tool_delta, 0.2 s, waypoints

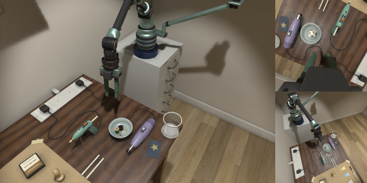R -118 583 569, -5 98 -17, -97 -1 26, 31. Camera 1498, 0 71 71, 100 0 0

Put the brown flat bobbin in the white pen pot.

R537455577500501500500
